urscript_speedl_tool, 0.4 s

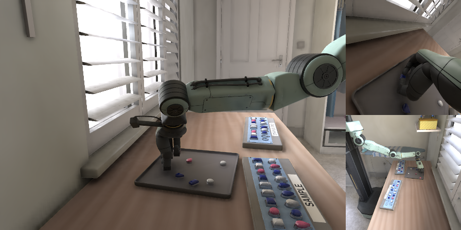R -31 326 720, 0 100 0, -8 0 100, 4, tips 22 37 128, 24 69 130, 8 53 89, -14 48 79. Base. Camera 333, -1 22 97, 100 3 0

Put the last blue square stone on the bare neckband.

speedl(in_tool([-0.001, 0.002, -0.017, 0.00, 0.00, 0.00]), a=5)
rq_move(254)
set_thumb([0.000, 0.000, 0.000])
set_index([0.001, -0.004, 0.000])
set_middle([0.000, 0.000, -0.013])
set_ring([0.000, 0.000, -0.010])
set_base([0.000, 0.000, 0.000])
